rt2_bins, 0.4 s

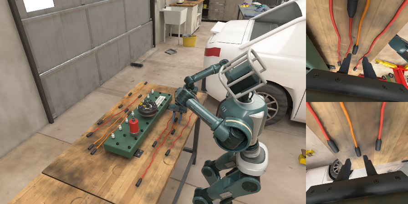R 422 -398 72, 0 -49 -87, 100 -1 0, 36. L 421 -14 71, -1 50 -86, -100 -1 1, 33. Base. Camera 51 1151 990, 36 -77 -53, -91 -41 -2

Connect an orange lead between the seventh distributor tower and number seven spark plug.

0 129 125 124 126 128 128 171 129 131 125 128 128 128 195 128 128 128
